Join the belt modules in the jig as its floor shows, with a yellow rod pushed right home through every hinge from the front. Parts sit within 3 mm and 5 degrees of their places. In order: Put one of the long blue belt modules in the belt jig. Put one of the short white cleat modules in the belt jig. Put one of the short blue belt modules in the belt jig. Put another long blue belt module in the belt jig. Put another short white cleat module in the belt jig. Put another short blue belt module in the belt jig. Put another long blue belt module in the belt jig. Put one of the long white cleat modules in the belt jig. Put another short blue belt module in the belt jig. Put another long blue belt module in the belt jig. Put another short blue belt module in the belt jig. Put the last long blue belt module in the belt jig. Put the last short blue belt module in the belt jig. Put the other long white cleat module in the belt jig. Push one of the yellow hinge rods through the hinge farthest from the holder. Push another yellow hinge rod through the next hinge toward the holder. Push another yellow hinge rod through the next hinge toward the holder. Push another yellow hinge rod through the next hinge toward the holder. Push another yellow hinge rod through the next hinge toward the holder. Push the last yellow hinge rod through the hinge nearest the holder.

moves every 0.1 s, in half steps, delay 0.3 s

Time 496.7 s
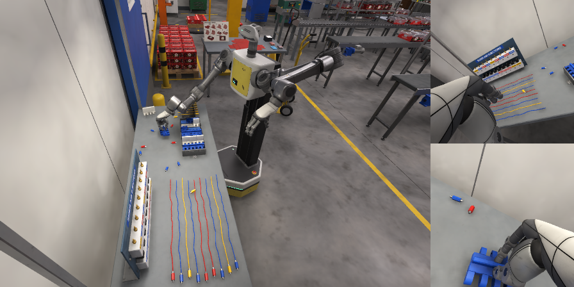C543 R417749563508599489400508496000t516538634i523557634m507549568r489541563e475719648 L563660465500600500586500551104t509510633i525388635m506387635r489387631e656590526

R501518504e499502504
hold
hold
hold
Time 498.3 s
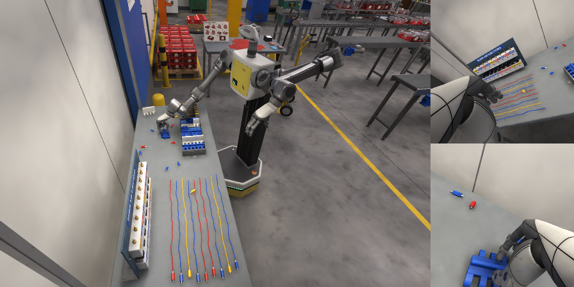C543 R417749563508599489400508496016t515528634i520571635m507548573r489542567e474719649 L562661465500600500586500551104t509510633i525388635m506387635r489387631e656591526

R532430512502474501500r500501502
R539460514502468501500
R544484517502464501500m500500501
R546494519502462501500
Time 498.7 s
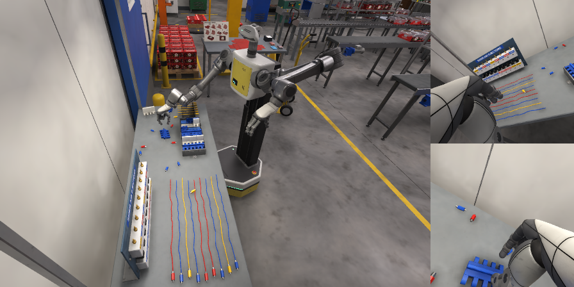C543 R422730564508599490401506485017t515527634i517574635m507547579r489543571e470716650 L563660465500600500586500551104t509510633i525388635m506387635r489387631e656591526

R548498518502460499500
R546498519502460499500
R546498517501462502500
R546498517501462502500
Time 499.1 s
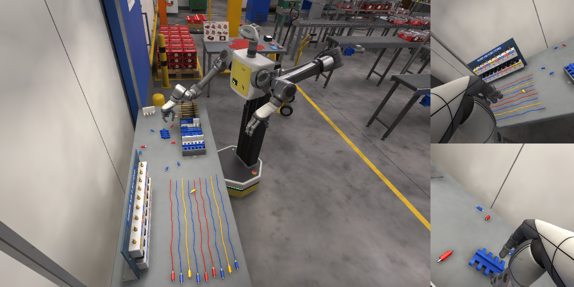C543 R431728568509599495409506458017t515527634i517574635m507547580r489544572e470718658 L563660465500600500586500551104t509510633i525388635m506387635r489387631e656591526

R546500519501462502500
R546500519501462502500
R548498518501462502500
R548498518500462500500
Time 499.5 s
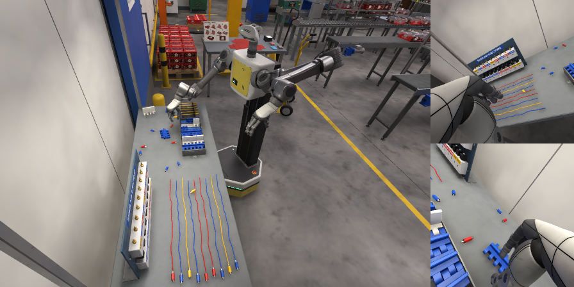C543 R441728571508600498425504434017t515527634i517574635m507547580r489544572e470720666 L563660465500600500586500551104t509510633i525388635m506387635r489387631e656591526

R546498517500462500500
R546498517501462502500
R546500519499462502500
R546500519499462502500
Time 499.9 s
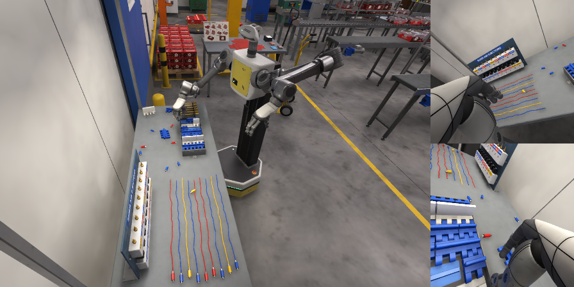C543 R451728574506600500446503416017t515527634i517574635m507547580r489544572e470720673 L563660465500600500586500551104t509510633i525388635m506387635r489387631e656591526

R548498518500462500500
R548498518500462500500
R546498519498462501500
R546500519499462502500
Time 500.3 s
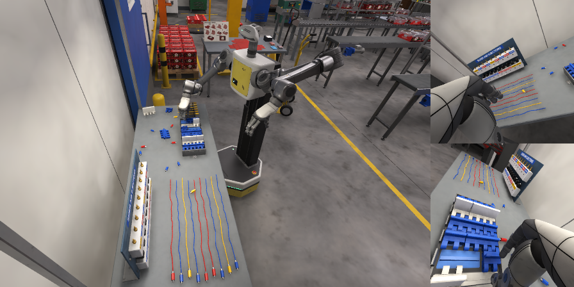C543 R461728578503600501472502404017t515527634i517574635m507547580r489544572e469719679 L563660465500600500586500551104t509510633i525388635m506387635r489387631e656591526

R546500519499462502500
R544502517498464501500
R539508514498470501500
R528514513500478500500
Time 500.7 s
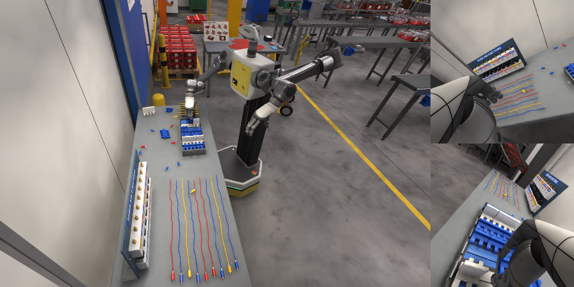C543 R471728581501600501500501400017t515527634i517574635m507547580r489544572e468717684 L563660465500600500586500551104t509510633i525388635m506387635r489387631e656591526

R515510508499488498500
hold
hold
R501498502500500500500
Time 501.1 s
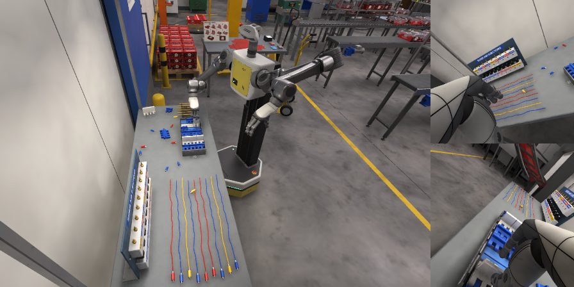C543 R477731583501600500517500401017t515527634i517574635m507547580r489544572e468717687 L563660465500600500586500551104t509510633i525388635m506387635r489387631e656591526

R501500502t500501500i500499500
R501512502t501505500i500496500
R501526504501498502500
R501530504t501504500i500496500
R501524504t501503500i500496500
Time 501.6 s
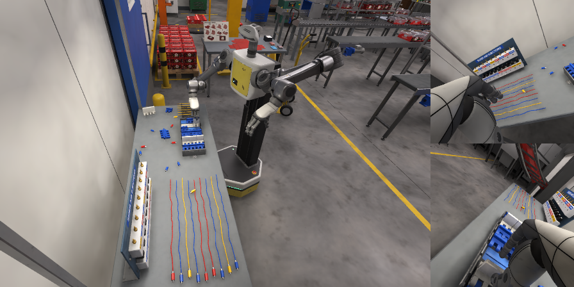C543 R477731583501600500517500401016t515528634i517574635m507547580r489544572e468717687 L563660465500600500586500551104t509510633i525388635m506387635r489387631e656591526

R501514504t501503500i500496500
Rt500503500i500495500
Rt500503500i500495500
Rt500503500i500495500
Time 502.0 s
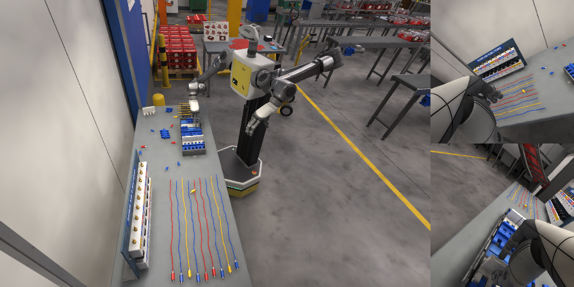C543 R477737583500600501518501402009t516533634i517569635m507547580r489544572e470719689 L563660465500600500586500551104t509510633i525388635m506387635r489387631e656591526

Rt501504500i501495500
Ri501495500
Rt501504500
Ri500500499
